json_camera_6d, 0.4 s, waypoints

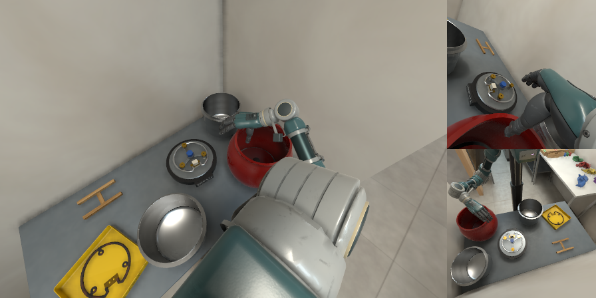R 45 -51 675, -33 48 81, -93 -31 -20, 96, tips 15 -12 123, 21 106 124, 4 106 125, -13 107 122, -28 104 102. Base. Head -48 56. Camera 817, 0 -56 -83
{"arm": {"position": [0.045, -0.051, 0.675], "rotation": [-0.156, 0.823, -0.546, -0.930, -0.309, -0.199], "gripper": 0.096, "thumb": [0.015, -0.012, 0.123], "index": [0.021, 0.106, 0.124], "middle": [0.004, 0.106, 0.125], "ring": [-0.013, 0.107, 0.122], "little": [-0.028, 0.104, 0.102]}, "base": [0.000, 0.000, 0.000], "head": [-0.838, 0.976]}

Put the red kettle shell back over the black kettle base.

{"arm": {"position": [0.045, -0.051, 0.675], "rotation": [-0.156, 0.823, -0.546, -0.930, -0.308, -0.199], "gripper": 0.096, "thumb": [0.015, -0.012, 0.123], "index": [0.021, 0.106, 0.124], "middle": [0.004, 0.106, 0.125], "ring": [-0.013, 0.107, 0.122], "little": [-0.028, 0.104, 0.103]}, "base": [-0.010, -0.004, -0.229], "head": [-0.837, 0.976]}
